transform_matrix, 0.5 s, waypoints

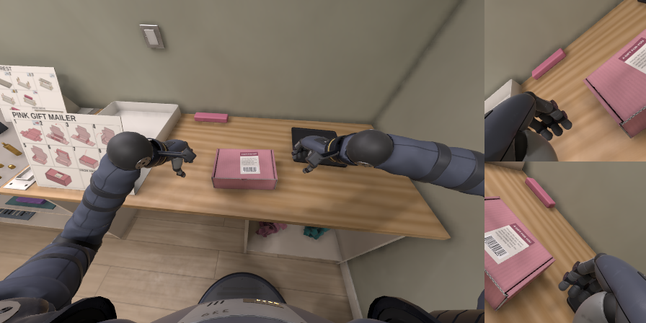R 477 -194 970, 12 6 -99, 95 29 13, 42, tips 14 18 124, 22 76 126, 4 75 125, -12 76 121, -27 78 110. L 464 182 967, 7 -2 -100, -99 11 -7, 42, tips 14 -18 124, 22 -75 126, 4 -75 125, -12 -76 121, -28 -78 109. Base. Head 0 49. Camera 128 0 1372, 66 0 -75, 0 -100 0
right matrix: -0.297 0.947 0.120 0.477 0.955 0.291 0.060 -0.194 0.022 0.133 -0.991 0.970; gripper: 0.042; thumb: 0.014 0.018 0.124; index: 0.022 0.076 0.126; middle: 0.004 0.075 0.125; ring: -0.012 0.076 0.121; little: -0.027 0.078 0.110
left matrix: -0.107 -0.992 0.070 0.464 -0.994 0.106 -0.018 0.182 0.011 -0.071 -0.997 0.967; gripper: 0.042; thumb: 0.014 -0.018 0.124; index: 0.022 -0.075 0.126; middle: 0.004 -0.075 0.125; ring: -0.012 -0.076 0.121; little: -0.028 -0.078 0.109
base: 0.000 0.000 0.000
head: -0.001 0.849

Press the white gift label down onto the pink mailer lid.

right matrix: 0.003 1.000 -0.003 0.456 1.000 -0.003 0.002 -0.204 0.002 -0.003 -1.000 0.972; thumb: 0.015 0.018 0.125; index: 0.021 0.075 0.125; middle: 0.004 0.074 0.126; little: -0.027 0.079 0.110
left matrix: 0.003 -1.000 0.002 0.456 -1.000 -0.003 0.005 0.205 -0.005 -0.002 -1.000 0.972; thumb: 0.015 -0.018 0.124; ring: -0.013 -0.075 0.121
